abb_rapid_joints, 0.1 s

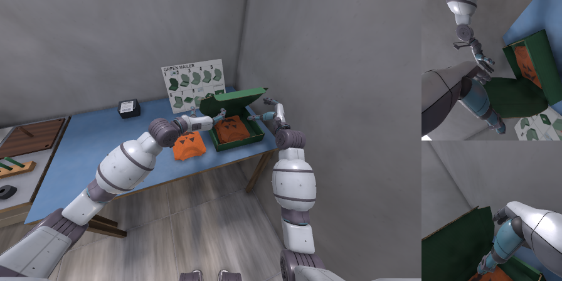R joints 28 9 6 112 22 -37 54, 788 -253 992, 71 60 -36, 70 -67 26, 119, tips 21 -13 151, 30 130 153, 6 130 154. L joints 44 35 -36 120 43 -30 -85, 722 18 1029, 97 -18 -13, 19 98 5, 119, tips 21 14 152, 30 -130 154, 6 -130 155. Torso joints 494. Base. Head 0 50. Camera 183 0 1456, 64 0 -77, 0 -100 0
T_ROB_R: MoveAbsJ [28.0,9.4,6.3,111.7,21.7,-37.5,53.9], vmax, fine, tool0;
T_ROB_R: g_MoveTo 119.0;
T_ROB_R: Set_thumb [21.3,-13.4,151.5];
T_ROB_R: Set_index [29.9,129.8,153.1];
T_ROB_R: Set_middle [5.8,130.3,154.4];
T_ROB_L: MoveAbsJ [44.2,35.4,-36.0,119.6,43.1,-29.7,-85.5], vmax, fine, tool0;
T_ROB_L: g_MoveTo 119.0;
T_ROB_L: Set_thumb [21.2,13.6,151.9];
T_ROB_L: Set_index [29.9,-129.6,153.6];
T_ROB_L: Set_middle [5.8,-130.2,154.5];
Set_torso [494.4];
Set_base [0.0,0.0,0.0];
Set_head [0.1,50.1];

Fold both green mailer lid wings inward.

T_ROB_R: MoveAbsJ [28.3,6.1,7.3,110.9,15.9,-33.9,62.5], vmax, fine, tool0;
T_ROB_R: Set_thumb [20.7,-13.9,151.3];
T_ROB_R: Set_middle [5.9,129.7,154.1];
T_ROB_L: MoveAbsJ [41.1,30.5,-33.4,119.6,35.3,-30.5,-84.0], vmax, fine, tool0;
T_ROB_L: Set_thumb [21.3,12.9,152.2];
T_ROB_L: Set_index [29.8,-129.7,153.7];
T_ROB_L: Set_middle [5.8,-130.4,154.5];
